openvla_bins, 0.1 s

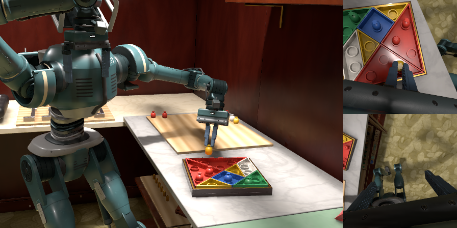R -226 -105 1100, -3 96 27, -66 18 -73, 110. L 138 106 1474, -16 98 -15, -95 -11 29, 11. Base. Camera 600, 3 -96 -27

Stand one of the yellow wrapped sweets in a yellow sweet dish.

128 128 128 128 128 128 255 128 134 106 127 132 129 1 128 128 128
